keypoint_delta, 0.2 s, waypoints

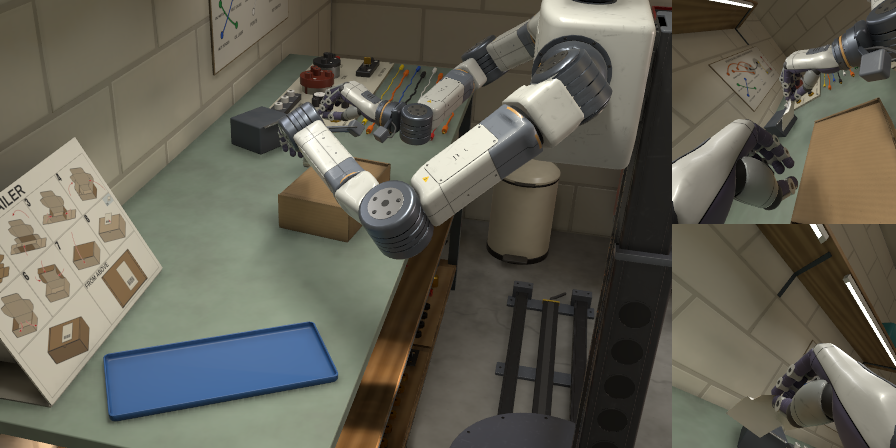R -17 678 1813, -74 51 43, -44 -86 26, 0, tips 15 41 124, 21 51 126, 4 51 125, -12 48 121, -28 49 110. L -53 705 1616, -3 91 40, 7 41 -91, 10, tips 15 -34 124, 21 -59 125, 4 -59 125, -13 -60 122, -28 -61 109. Base. Camera 1704, 1 47 88, 100 -1 0

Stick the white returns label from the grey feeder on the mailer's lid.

R527502451493496493493496492t501511496i499490496m500497499r500500500l500500500 L500500500500502496499498504t500500500i500500500m500499500r500500500l500500500 B500500500
